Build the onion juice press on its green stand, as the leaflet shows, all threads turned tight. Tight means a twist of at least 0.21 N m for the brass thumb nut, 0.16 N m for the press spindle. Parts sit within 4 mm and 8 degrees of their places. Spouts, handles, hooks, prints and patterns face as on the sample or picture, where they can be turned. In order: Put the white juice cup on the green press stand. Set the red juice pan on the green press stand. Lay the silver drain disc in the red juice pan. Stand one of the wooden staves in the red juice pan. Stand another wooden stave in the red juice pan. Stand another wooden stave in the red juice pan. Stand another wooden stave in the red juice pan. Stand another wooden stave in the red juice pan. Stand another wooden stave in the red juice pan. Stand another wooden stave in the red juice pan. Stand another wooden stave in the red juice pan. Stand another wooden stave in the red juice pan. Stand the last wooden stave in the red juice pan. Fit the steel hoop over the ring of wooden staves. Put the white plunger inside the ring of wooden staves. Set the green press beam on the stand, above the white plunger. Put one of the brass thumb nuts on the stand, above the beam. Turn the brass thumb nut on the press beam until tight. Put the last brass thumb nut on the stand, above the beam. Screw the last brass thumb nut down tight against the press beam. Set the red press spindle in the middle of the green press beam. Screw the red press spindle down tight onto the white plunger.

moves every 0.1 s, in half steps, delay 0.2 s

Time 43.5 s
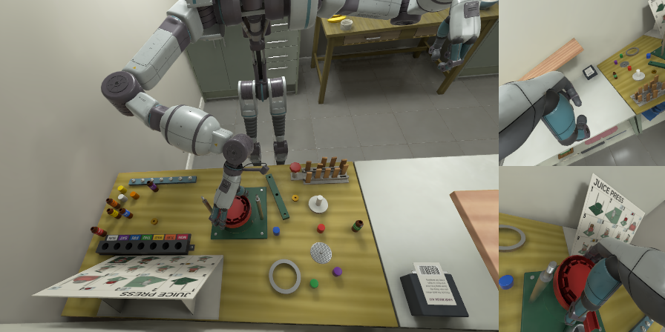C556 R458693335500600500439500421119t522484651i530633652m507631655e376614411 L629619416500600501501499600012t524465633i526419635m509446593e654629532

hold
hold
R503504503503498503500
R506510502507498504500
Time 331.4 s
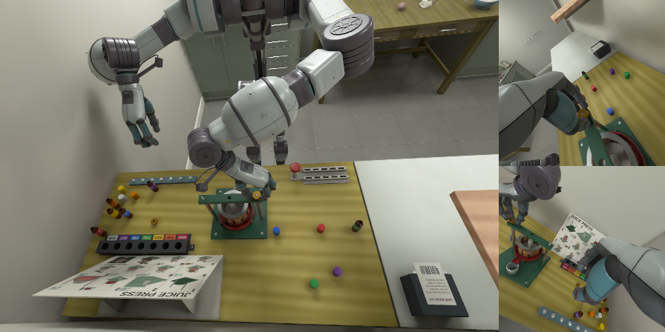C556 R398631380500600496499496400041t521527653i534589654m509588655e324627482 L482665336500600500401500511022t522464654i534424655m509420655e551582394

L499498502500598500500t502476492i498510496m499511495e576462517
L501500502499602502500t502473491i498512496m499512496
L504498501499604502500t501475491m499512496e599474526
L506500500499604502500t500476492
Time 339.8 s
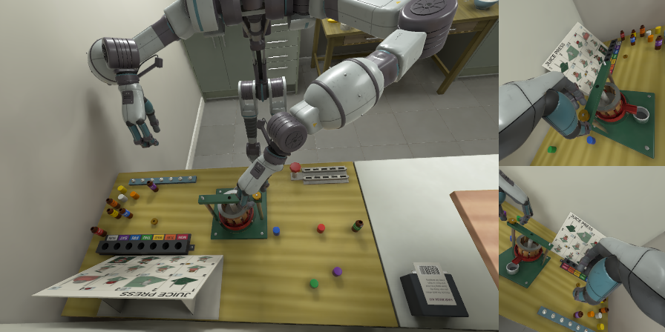C556 R398631379500600496499496400041t521527653i534589654m509588655e324627482 L482665336500600501566499575041t521473653i533411654m509411654e598583408

L499500498499426498500
L496500499501414498500e441496474
L498502499501402498500
L498500499501396498500e409500464
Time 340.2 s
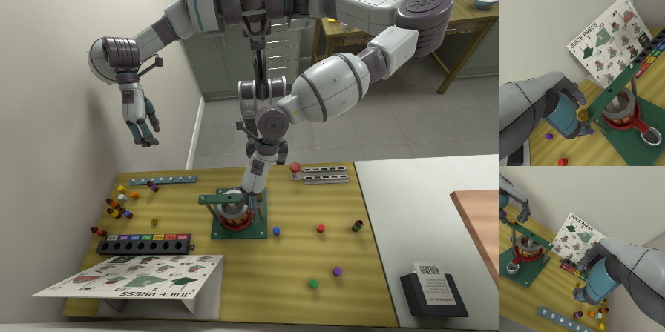C556 R398631380500600496499496400041t521527653i534589654m509588655e324627482 L482665336499600501520499598041t521473653i533411654m509411654e591582404

L500500500501396496500
L500500500501396496500e395512466
L499504502503396497500t500498500i500501500m500501500
L499502502503396497500t500495500i500504500m500504500e392508478
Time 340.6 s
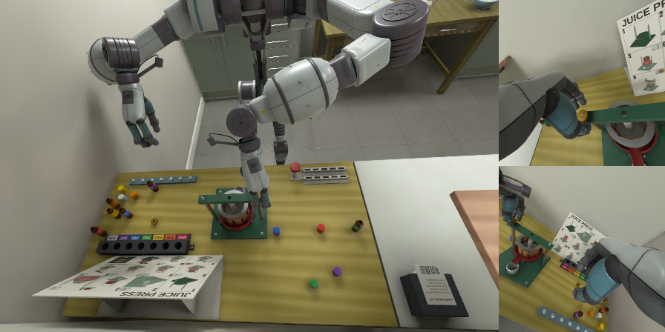C556 R398631380500600496499496400041t521527653i534589654m509588655e324627481 L482665336498600500448499585041t521473653i533411654m509411654e572583397

L499502502504400495500t500495500i500504500e398496484
L498498501504416495500t500495500i500504500m500504500e413486490
L499504504505436497500t500496500i500504500m500504500e435492493
L499498502502464499500t500496500i500504500m500504500
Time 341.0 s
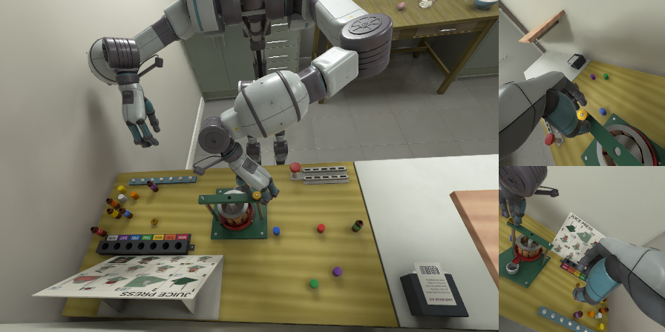C556 R398631380500600496499496400041t521527653i534589654m509588655e324627481 L482665336499600500402499522032t522468653i533415654m509415654e553584394

Lt500496500i500504500m500504500
Lt500496500i500504500m500504500
Lt499500500i500504500m500504500
Li500505500m500504500
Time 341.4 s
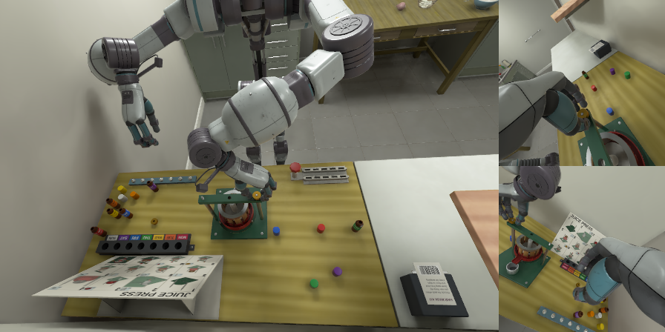C556 R398631380500600496499496400041t521527653i534589654m509588655e324627482 L482665336499600500400499506024t522464654i533420654m509419654e549583393

L500502500500514500500i500505500m500505500
L500502500500538500500t500494498i500501499m500501499
L498500499500564500500t501483496i499505498m500505498e541470508
L498500499500586500500t502474492i498510496m500509495
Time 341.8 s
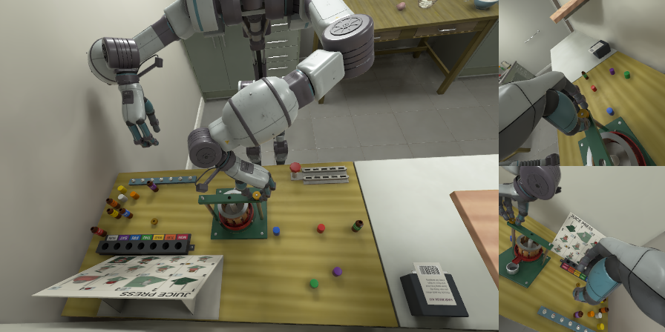C556 R398631379500600496499496400041t521527653i534589654m509588655e324627482 L482665336500600500401499513021t521465654i534424655m509423655e552582394

L500498500498598501500t502473491i498512496m499512495e580462518
L502500499498604501500i498513496m499513495
L502500499499604502500e599478526
L502502499499604502500i498511496
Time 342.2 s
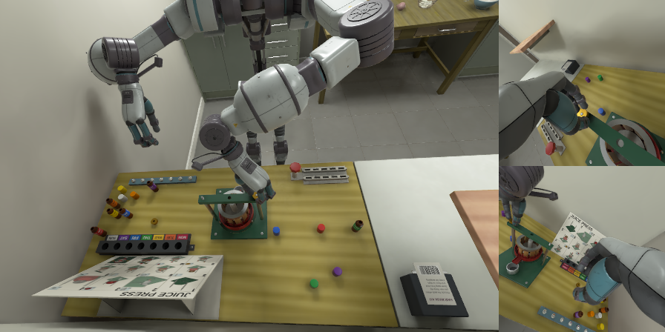C556 R398631380500600496499496400041t521527653i534589654m509588655e324627482 L482665336500600500436500577016t523461653i533425654m508423654e566575397

L501502498499604502500t499474491e601494533
L501502498499604504500
L499502498499596504500t495475491m501509496e578504532
L497504497499584504500t494478492e549490525
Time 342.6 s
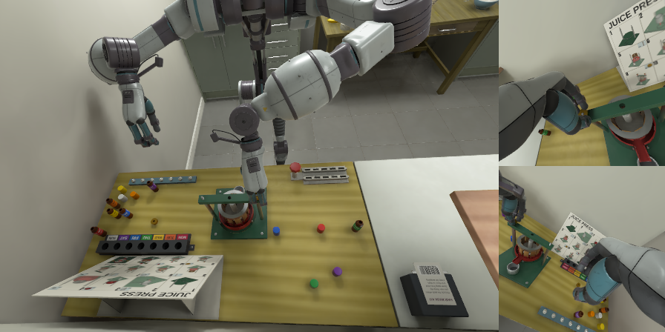C556 R398631380500600496499496400041t521527653i534589654m509588655e324627482 L482665336501600501497499600014t527460653i533425654m507426654e586573403

L494510498501574502500t497485495i499509497m501507496
L494510498502566501500e520498510
L494510500499560502500t497483494m500508496e513506504
L496510501499554502500
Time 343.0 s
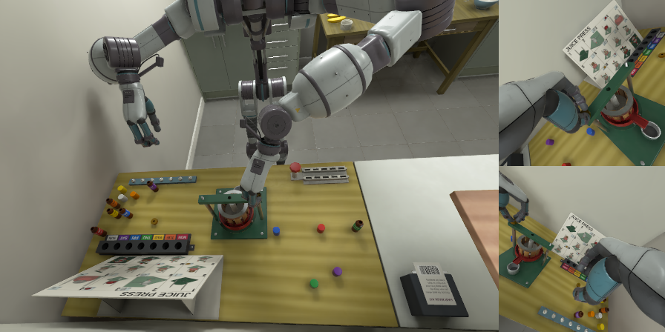C556 R398631380500600496499496400041t521527653i534589654m509588655e324627482 L483664336500600501554499584006t527454651i533429653m508426654e594571408

L496510499499552502500t499481493i499507498
L496510499499554502500e520584498
L496510501499556502500e518618497
L496510501500558500500e506626495
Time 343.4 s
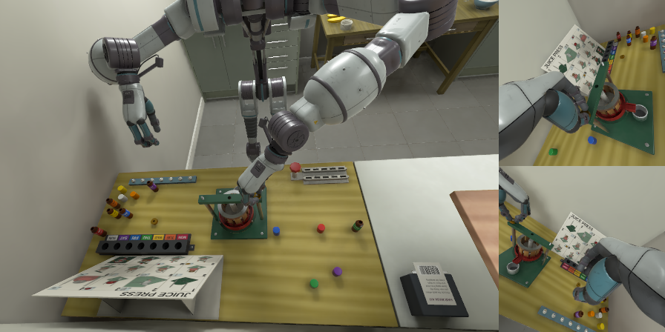C556 R398631380500600496499496400041t521527653i534589654m509588655e324627482 L482664336500600500582500557005t526454651i533429653m508427654e597579408

L496512501500558500500e490614493
L498512501502546501500t496489495i500502499m501503497e483578493
L499514502502530501500t494505500i500491501m501492500
L499514502502524501500t493517502i501485502m501485502
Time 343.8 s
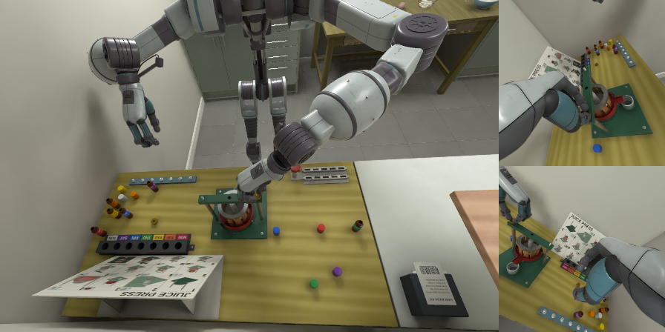C556 R398631380500600496499496400041t521527653i534589654m509588655e324627482 L482663336500600500599500517004t528453651i533429653m508428653e596600406

L499512502500522500500t493520502i501482502m500484502
L501512498500520500500t494523503m500491501
L506514495502520499500t494523502i500496500
Lt498507500
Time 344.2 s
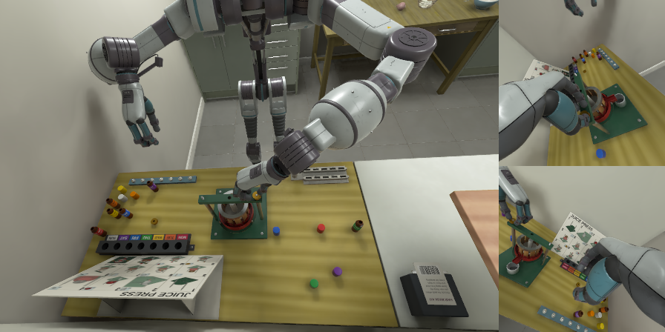C556 R398631380500600496499496400041t521527653i534589654m509588655e324627482 L481664336499600500600501501037t522470653i534412654m509412654e593603405

L498496499500500500500t500498500
L499498502500476500500t501495500
L499500504500454500500t501496500e531470514
L499500502500442500500e533446514
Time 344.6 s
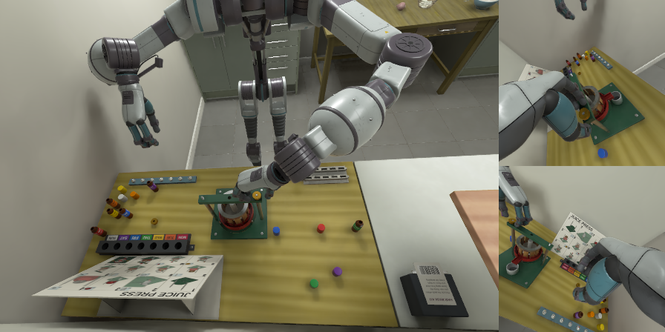C556 R398631379500600496499496400041t521527653i534589654m509588655e324627481 L482665336500600500600500502043t521475653i534411654m509412654e594604405

L500500500500440500500
L500502500499440502500e520444510
L500502500499440502500
L500498500499442502500e501438504
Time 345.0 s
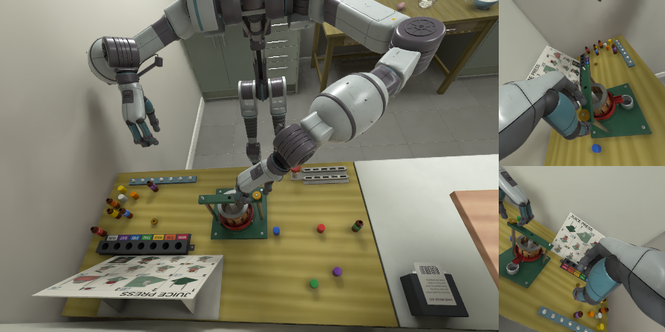C556 R398631380500600496499496400041t521527653i534589654m509588655e324627482 L482665336500600501592500539041t521473653i534411654m509412654e599592408

L498500501500444500500
L498500501500444500500
L500502500500440500500e483484493
L501502498500434500500
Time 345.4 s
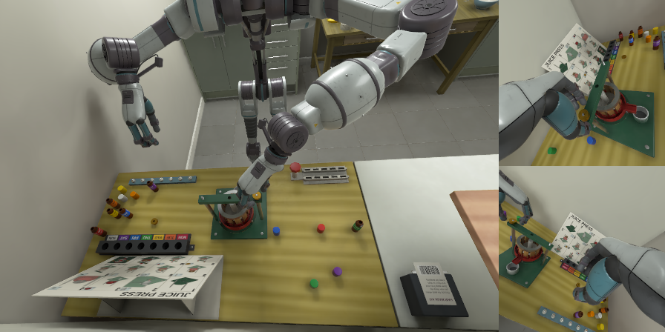C556 R398631380500600496499496400041t521527653i534589654m509588655e324627482 L482665336499600501564500577041t521473653i533411654m509412654e598583408

L499500498501428498500
L498502499501416498500e445498473
L498500499501404498500
L498500499501398498500e410498464
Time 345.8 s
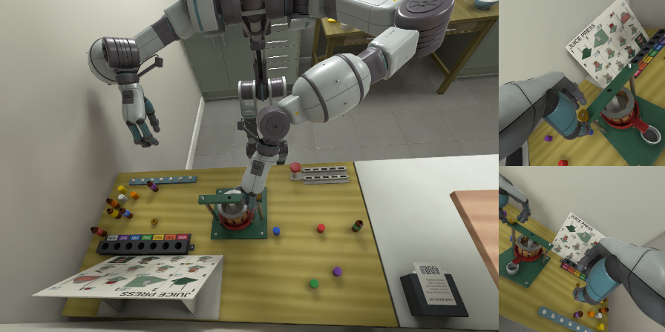C556 R398631380500600496499496400041t521527653i534589654m509588655e324627482 L482665336498600501515499599041t521473653i533411654m509412654e591582404

L498500499501396496500
L499500502502396494500e395510466
L499504502502396494500m500501500
L499502502501396496500t500496500i500504500m500504500e394510476
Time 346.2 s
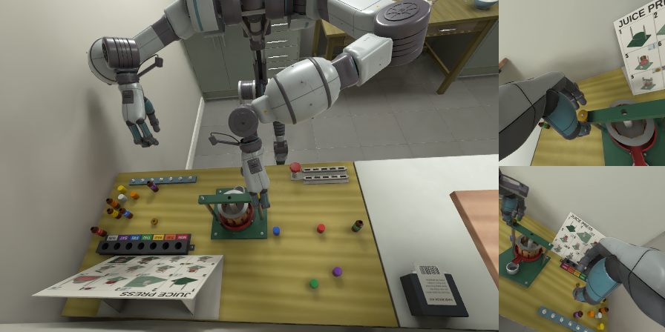C556 R398631380500600496499496400041t521527653i534589654m509588655e324627481 L482664335498600500451499587041t521473653i533411654m509412654e573583398

L499500502503398497500m500504500e398496484
L499500502503412497500t500496500i500504500m500504500e411490490
L499502504503430497500t500496500i500504500m500504500e431492494
L499500502503460497500i500504500m500504500
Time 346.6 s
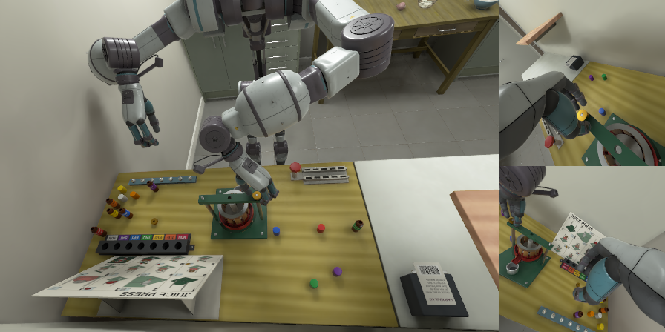C556 R398631380500600496499496400041t521527653i534589654m509588655e324627481 L482665335499600499403499524033t521469653i533415654m509416654e554584394

L500498500502486499500t500497500i500504500m500504500
Lt500496500i500504500m500504500
Li500504500m500505500
Lt500496500i500504500m500499500
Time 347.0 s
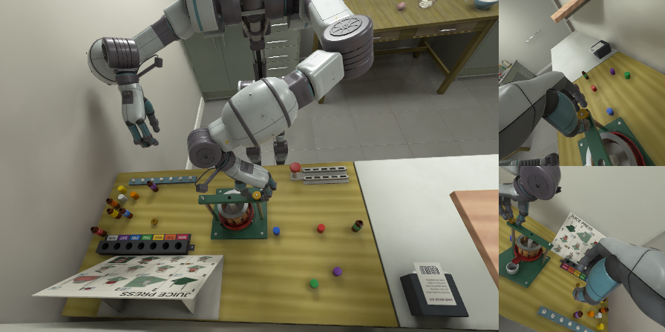C556 R398631380500600496499496400041t521527653i534589654m509588655e324627482 L482665336499600500400499506025t521465653i533420654m509420654e549584393

L498500501500510500500t500501500i500504500
L498500499500532500500i500504500e518482503
L500500500500558500500t500498500i500501500m500502500
L500500500500582500500t501489497i499504498m500506498e559464512
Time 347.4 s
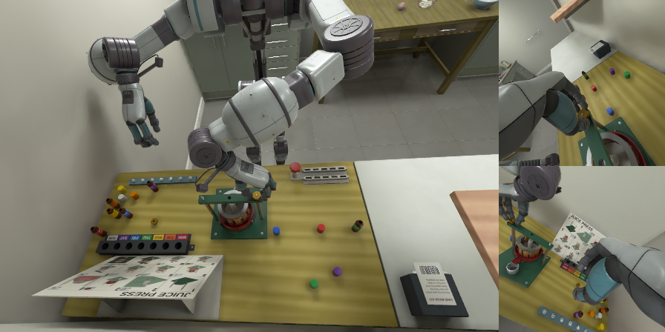C556 R398631380500600496499496400041t521527653i534589654m509588655e324627482 L482665336500600500401500511022t522464653i534424655m509420654e551582394

L501502502499598502500t501481495i499508497m500509497
L501500502499604502500t501475492i498511496m499511496e592468522
L502500501498604501500t499475491m499511495
L501500498498604501500t497477492i498511497e600484528
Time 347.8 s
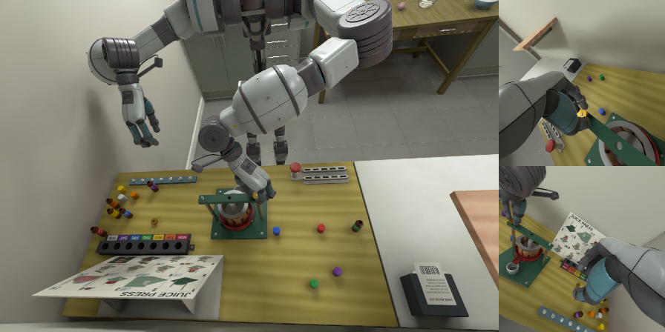C556 R398631380500600496499496400041t521527653i534589654m509588655e324627482 L482665336500600501426499567016t525461653i534426654m509422654e565575397

L502508499499604502500t499484495i499508498m500508497
L502510499501604502500t498483494m500509497e598504534
L502508499499594502500e579506530
L502508499499564502500t493483493i499506497m501509496e550506521
